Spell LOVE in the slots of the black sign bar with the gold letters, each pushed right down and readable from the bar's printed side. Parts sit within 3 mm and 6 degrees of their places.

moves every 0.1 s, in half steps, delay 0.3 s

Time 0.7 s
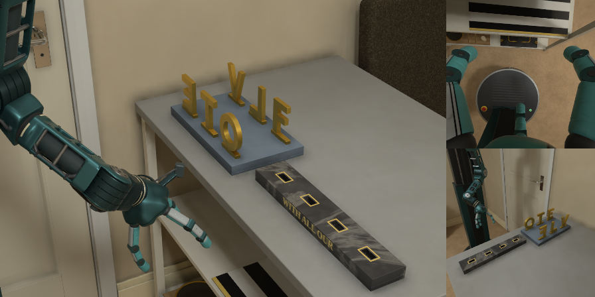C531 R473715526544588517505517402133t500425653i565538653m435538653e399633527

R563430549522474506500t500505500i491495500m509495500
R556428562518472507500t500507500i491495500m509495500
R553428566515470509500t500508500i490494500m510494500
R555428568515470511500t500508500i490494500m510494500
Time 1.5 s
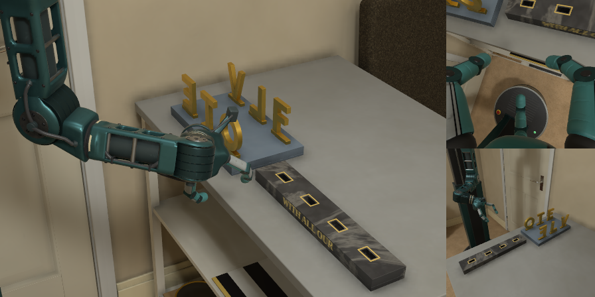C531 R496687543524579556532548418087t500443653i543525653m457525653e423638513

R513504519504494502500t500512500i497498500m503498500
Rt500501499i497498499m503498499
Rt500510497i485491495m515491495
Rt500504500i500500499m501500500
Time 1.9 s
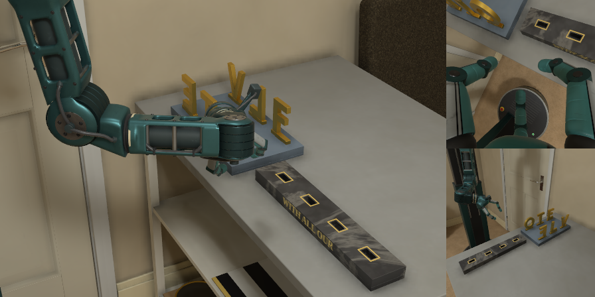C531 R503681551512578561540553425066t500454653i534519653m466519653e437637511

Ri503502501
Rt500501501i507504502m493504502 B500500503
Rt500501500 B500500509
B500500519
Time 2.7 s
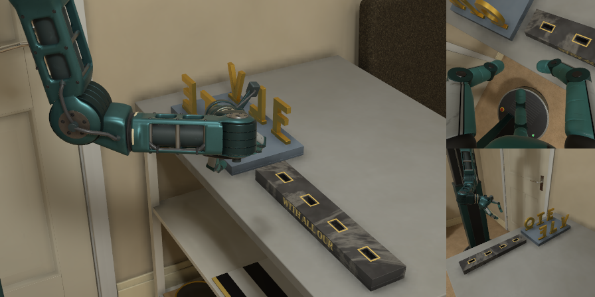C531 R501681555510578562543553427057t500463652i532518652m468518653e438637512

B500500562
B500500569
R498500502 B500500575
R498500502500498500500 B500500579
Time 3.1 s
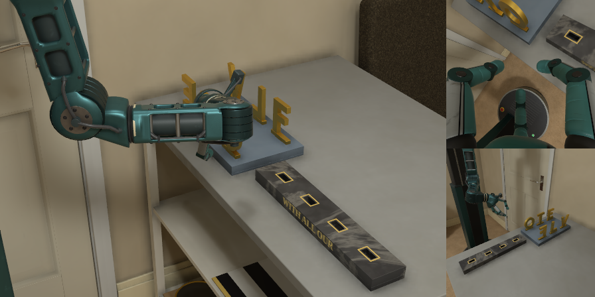C531 R493681568501578563553553434057t500463652i532518652m468518653e437637516

B500500581
B500500583
B500500583
B500500583
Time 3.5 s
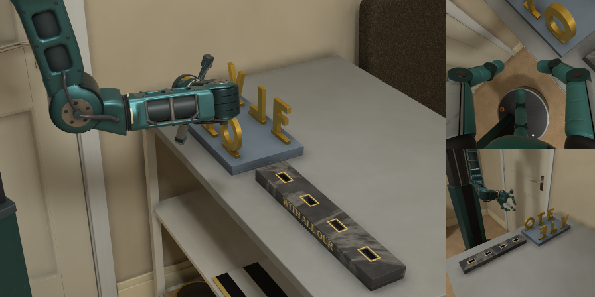C531 R476681586486578561566553447057t500463652i532518652m468518653e433637522

B500500582
B500500579
B500500574
B500500569
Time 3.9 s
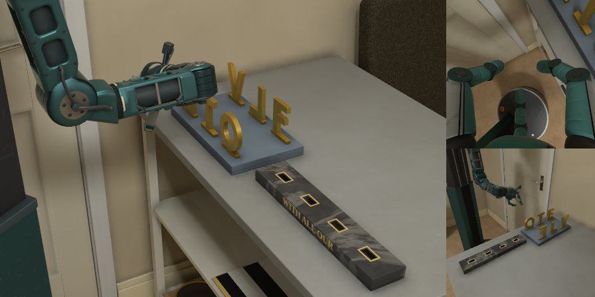C531 R454681600472578556577553465057t500463652i532518652m468518653e429637527

B500500563
B500500555
R502500498 B500500547
B500500539
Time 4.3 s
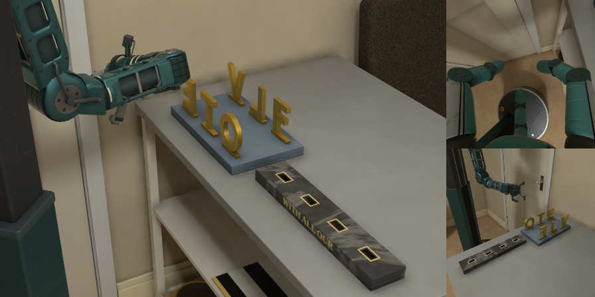C531 R433681608461578549583553482057t500463652i532518652m468518653e423637531

B500500530
B500500521
B500500511
R502500500500502500500 B504500499
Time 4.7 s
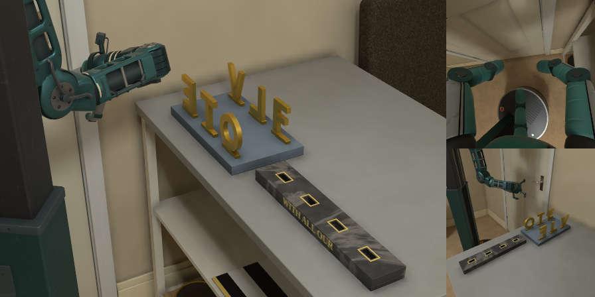C531 R419681610454578543584553493057t500463652i532518652m468518653e419637533

B514500486
B527499472
R504502506 B540499459
B551498450
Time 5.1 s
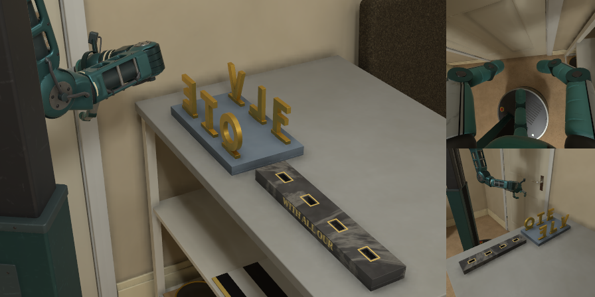C531 R417681611454578543585553495057t500463652i532518652m468518653e418637534

B559497442
B563496438
B563496438
B561497441
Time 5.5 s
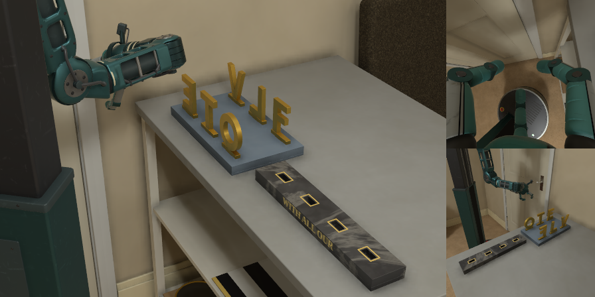C531 R433681627460578548583553484057t500463652i532518652m468518653e423637548

B555497447
B547498454
B536498465
B523499479
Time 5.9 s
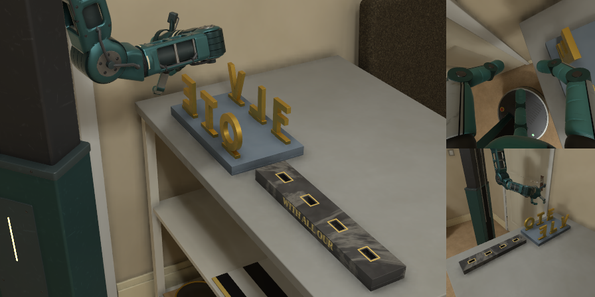C531 R460681646469578554579553470057t500463652i532518652m468518653e436637570

hold
R494496494
hold
hold
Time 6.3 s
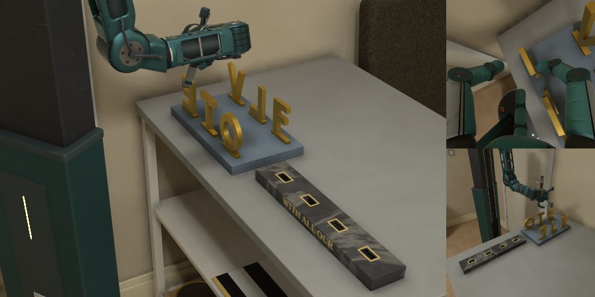C531 R476682655473578557576553462057t500463652i532518652m468518653e446637582

hold
hold
hold
hold
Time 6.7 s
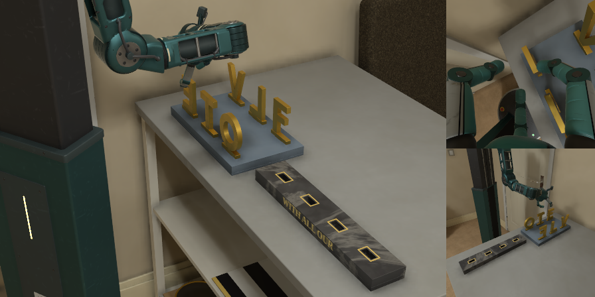C531 R474681653474578557576553463057t500463652i532518652m468518653e446637582

hold
hold
Rt500502500i502501500m502499500
Rt500514502m509495502
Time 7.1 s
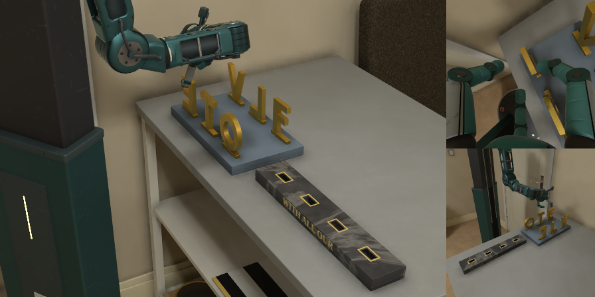C531 R475681654474578557576553463057t500463652i532518652m468518653e446637582

Rt500512504m509495503
Rt500514502m509495502
Rt500519497m511494500
Rt500516497m512493499
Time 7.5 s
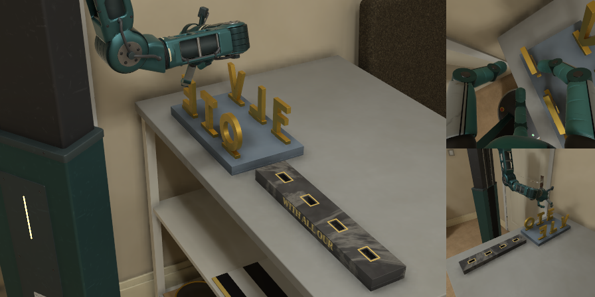C531 R475681654474578557576553463050t500471654i533519652m472516654e446637582

Rm513492497
hold
hold
hold
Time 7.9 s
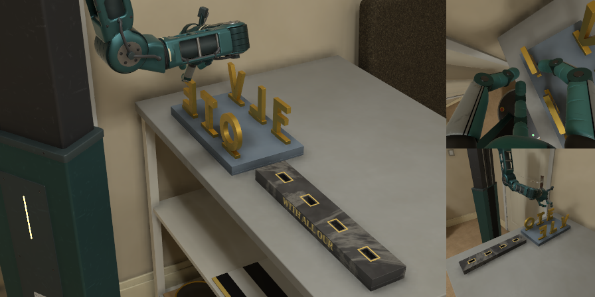C531 R475681654474578557576553463027t500490653i534519652m485509655e446637582

R502518502t500503500i498499500m503498500
R506536504t500504500i496498500m505497500
R503548510
R499550514500502500500i496498500
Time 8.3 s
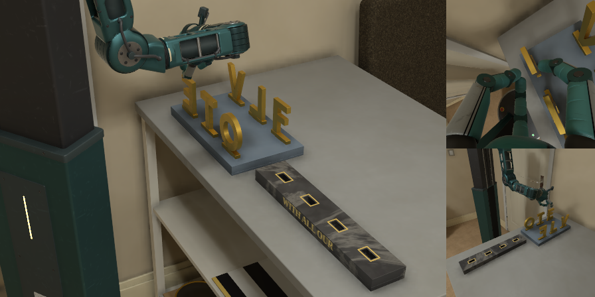C531 R475681654474578557576553463021t500492653i534519652m492505653e446637582

R499544514i496498500
R501532510i496498500
R502516504i496498500
R500506502i496498500
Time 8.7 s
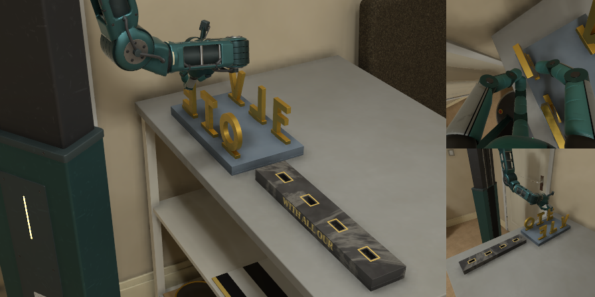C531 R475691656474578557576553462016t500493654i529517652m493504654e449637584

Ri496498500
Ri496498500
Ri496498500
Ri496498500
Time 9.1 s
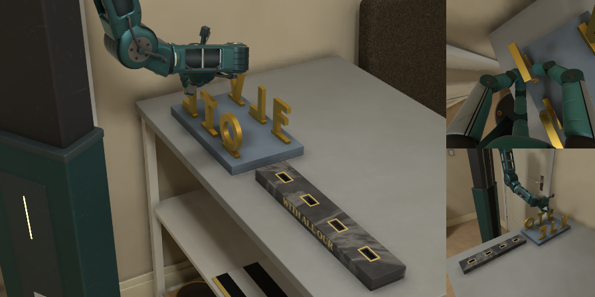C531 R475695657474578557576553462013t500493654i525514652m493504654e451636586

Ri496498500m503498498
Ri496498500
Rt500509495i492496496m512493493
Rt500522486i477487486m527484479
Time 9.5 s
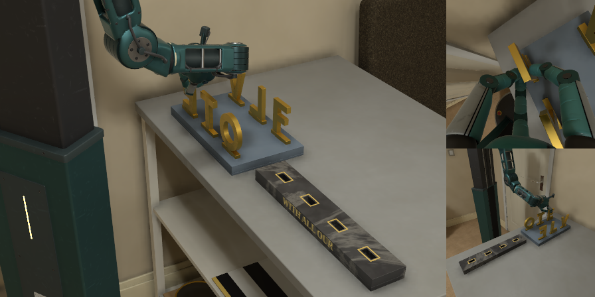C531 R475695657474578557576553462009t500493654i521512652m493504654e451636586

Rt500532476i465480472m538478462
Rt500534473i463479469m540477457
R500496500i464479470
R500484500i465480471
